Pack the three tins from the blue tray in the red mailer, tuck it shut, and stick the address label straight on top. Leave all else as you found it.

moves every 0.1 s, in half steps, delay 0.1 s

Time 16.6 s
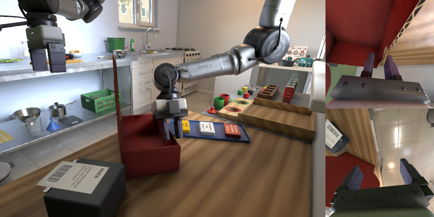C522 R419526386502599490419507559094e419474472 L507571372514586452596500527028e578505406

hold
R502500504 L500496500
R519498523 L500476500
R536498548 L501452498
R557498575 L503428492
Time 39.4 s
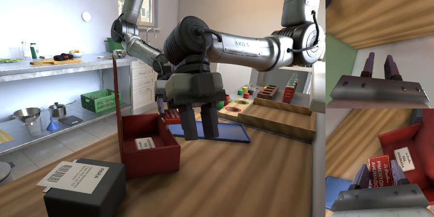C522 R505558385513569429402500483055e453498480 L516543325514585449596500526028e584505382

R426498449500488500500
R448498463
R476502482
hold
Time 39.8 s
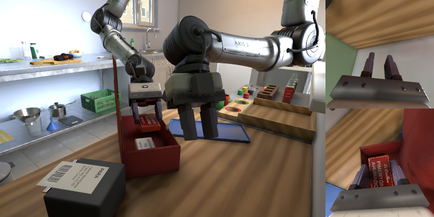C522 R489558373519569430403500474055e439491467 L516543325514585449596500526028e584505382

hold
hold
R502526501
R500552500
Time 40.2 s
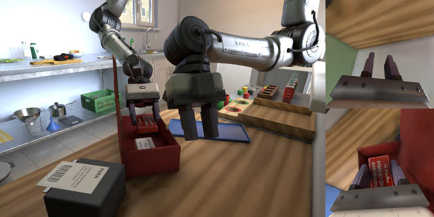C522 R488558373519569431403500474055e438491467 L516543325514585449596500526028e584505382

R502560501
R502554501
R500542500
R500528500500500500516
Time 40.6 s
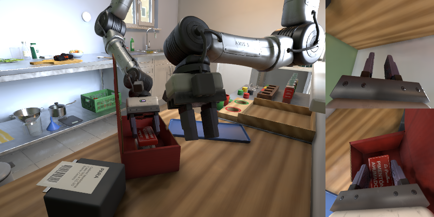C522 R488570373519569430403500474055e445495466 L516543325514585449596500526028e584505382

R500514500
R500506500
hold
hold
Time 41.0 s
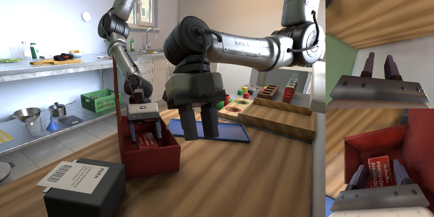C522 R488574373519569430403500474069e447496465 L516543325514585449596500526028e584505382

hold
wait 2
R499472502e486494508
R502442501e468484513
R510418504e461478513
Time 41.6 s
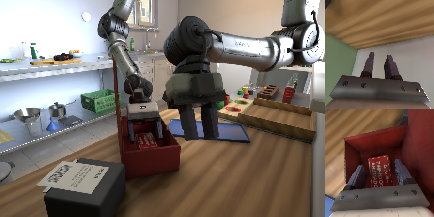C522 R488572373519569430403500474071e446495466 L516543325514585449596499526028e584505382

R520410510503500502500e462478512
R526420535516500505500e461476509
R522436563531500507500e460472508
R503444586543500510500
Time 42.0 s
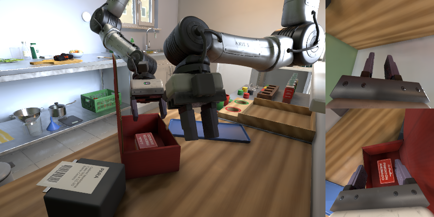C522 R492554376517573434403500474071e438490468 L516543325514585449596500526028e584505382

R487446600553500514500
R477446606556500516500
R472446605553500514500
R470452597536508506500
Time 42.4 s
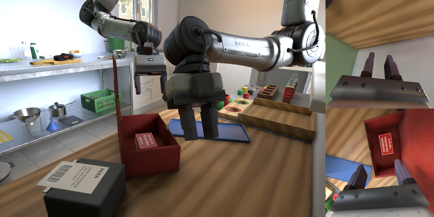C522 R490541397509593464403500474071e428483469 L516543325514585449596500526028e584505382

R469458584520524498460
R475472562509550489460
R480482539505572484460
R482488529505584484500
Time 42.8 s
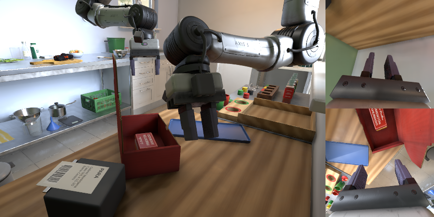C522 R484532415506598480400505493071e422476480 L516543325514585449596500526028e584505382

R480488528505586484460e518500563
R481488531506586483465
R479490530506586483500
R477492526505586484500
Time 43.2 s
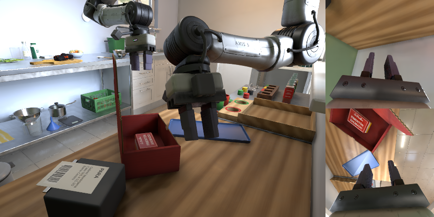C522 R480529421506598480417516554037e425476493 L516543325514585449596500526028e584505382

R475492525503586483500
R472492523503584483500
R469494516504584482500
R468498506506586483500
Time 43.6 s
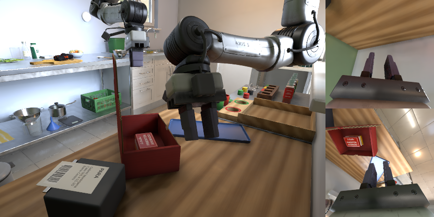C522 R474527427505598480469521593020e427472504 L516543325514585449596500526028e584505382

R466500498506586483500
R467504489503586483500
R468506483503586483500e528520512 L500500500500500500492
R474508477506586483500e535530505
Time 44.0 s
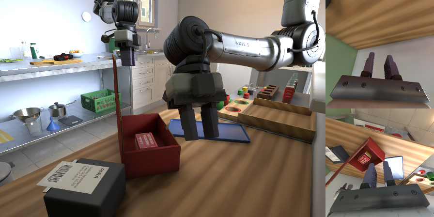C522 R467527427506598480534517593020e430471510 L516543325514585449596500526028e584505382

R476508474506584483500e537534497
R476510471505584484500
R477510472505582484500
R477510469503560488500
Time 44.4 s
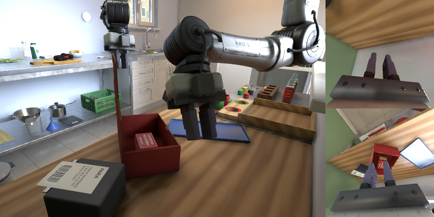C522 R461529421505598480584506554020e438479509 L516543325514585449596500526020e584505382

R475510468501532494500
R480506478501512498500
R494502491500504500500
R500500500
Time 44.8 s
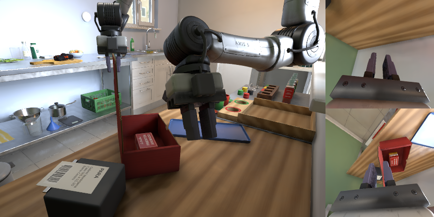C522 R457531415506598480596500526020e442484505 L516543325514585449596500526020e584505382

hold
hold
L494500501502500501500
L485500502507500504500
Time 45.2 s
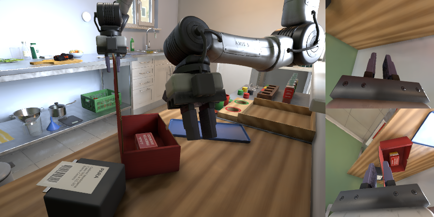C522 R457531415505598480597500526020e442484505 L516543325514585449596500526020e584505382

L472498504512500507500e487496480
L458496507519500512500e483494463
L447492509524500515500e475492456
L438488516528500515500e468488452
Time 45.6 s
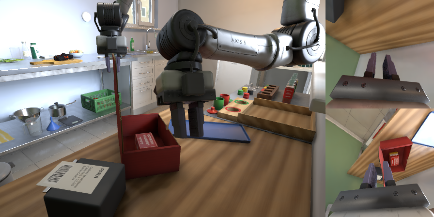C522 R457531415505598480597500526020e442484506 L509543326508591459596503527020e581504378

L435482521533500516500e465482446
L434474523537500513500e463478442
L438468525538502512500e463476439
L442462525539502510500e464474440
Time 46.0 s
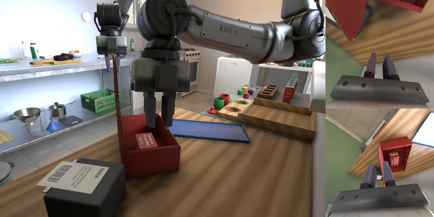C522 R457531415505598480597500526020e442484506 L495538331499598482596506528020e574501367

L450460523536502506500e465472443
L457458523533502504500e468470449
L466458521529502502500e474472455
L475462517525502501500e478476463
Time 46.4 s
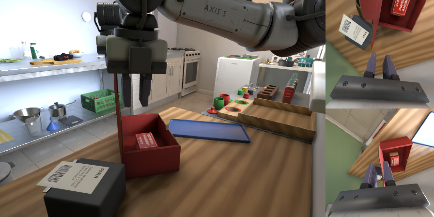C522 R457531415505598480597500526020e442484506 L485530336494600508596503528020e567495355

L484470511519502500500e484482473
L490480508512502500500e489486484
Le495492492
hold
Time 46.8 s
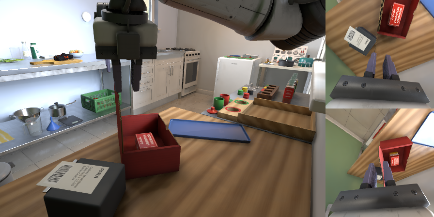C522 R457531415505598480597500526020e442484506 L482524338494598519596500526020e563491348

hold
L500500500
hold
R501506498 L496508500501500498500
R500518496 L488526497
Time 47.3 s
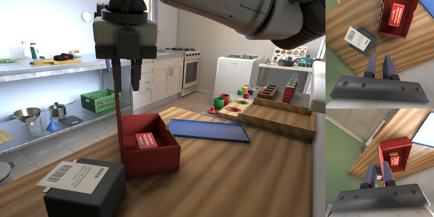C522 R457531415505598480597500526020e442484505 L482524338494598520596500526020e563490348

R501526494500498500500 L482540496
R501532494 L482550498502500501500
R501534494500500500497 L488554504502500501497
R501534494 L495556508
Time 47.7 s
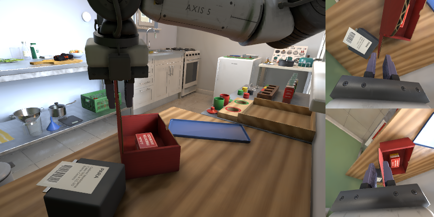C522 R457537414506598480596500527020e443485504 L478533338495598521596499526020e560490349

R503530495 L496548510
R502524497 L497538508
R499514497500500500497 L500524504499500502497
hold
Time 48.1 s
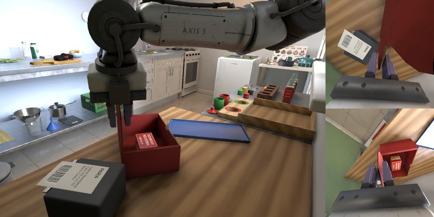C522 R457543413506598480596500526014e445487503 L477543340495598521596499526014e558491352

R501500498500500500497 L500502500500500500497
hold
R500500500500500500497 L498498499500500500497
hold
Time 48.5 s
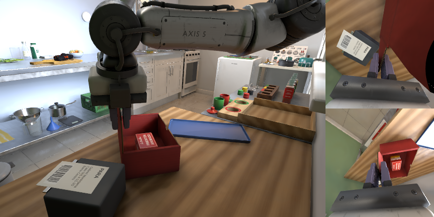C522 R457543413506598480596500526006e446487502 L477544340495598521597500526007e558491353

R500500500500500500497 L500500500500500500497
hold
L500500500
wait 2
R504500500499510502507 L503500502500490500507
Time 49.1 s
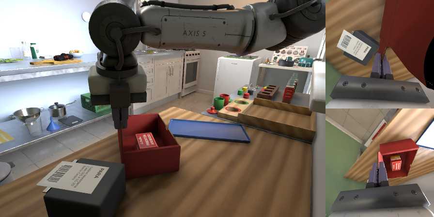C522 R457543413506598480596500526002e446487503 L477543340495598521597500526002e558491352

R511500502499522502500 L510500504499478502500
R517500503499532502500 L516500505499468502500
R520502503499538502500 L518502509499460502500
R519502500498542503500 L518502509499456502500
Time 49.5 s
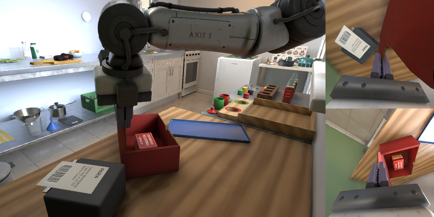C522 R459543413502598479599501512002e450489504 L479543340491598520592501540002e562493354

R522502499498544503500 L519502512501456503500
R521502497497544501500 L516502512501456503500
R521502497497544501500 L515502514501456503500e524522541
R519502495496544502500 L514502516501456503500e519522545
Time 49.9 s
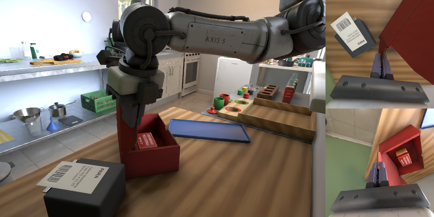C522 R464544413493597479598503480003e462494505 L483544343483597515574503567003e569498361

R519502493496544502500 L514502516502458501500
R518502490496544502500 L511502516502458501500
R518502490496544502500 L511502516501456503500
R518502490496542502500 L510502518502456504500
